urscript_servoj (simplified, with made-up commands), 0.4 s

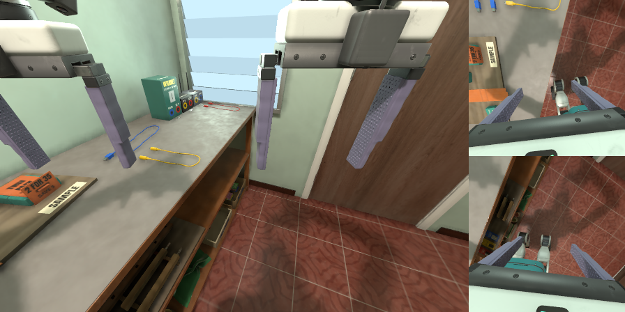R joints 146 29 -107 97 -41 97 -116, 356 -114 249, 0 0 -100, 0 -100 0, 128. L joints -28 137 60 100 134 -100 49, 377 230 238, 0 0 -100, 0 -100 0, 128. Torso joints 202. Base. Camera 159 -2 389, 82 -2 -57, -2 -100 0
right: servoj([2.5402, 0.5035, -1.8632, 1.6920, -0.7226, 1.6993, -2.0244])
right: rq_move(0)
left: servoj([-0.4961, 2.3890, 1.0535, 1.7392, 2.3346, -1.7469, 0.8514])
left: rq_move(0)
set_torso([0.202])
set_base([0.000, 0.000, 0.0000])

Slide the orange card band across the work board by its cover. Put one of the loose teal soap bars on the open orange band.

right: servoj([2.5417, 0.5033, -1.8624, 1.6935, -0.7220, 1.6989, -2.0228])
left: servoj([-0.4943, 2.3872, 1.0538, 1.7417, 2.3345, -1.7470, 0.8525])
set_base([0.034, 0.000, 0.0030])
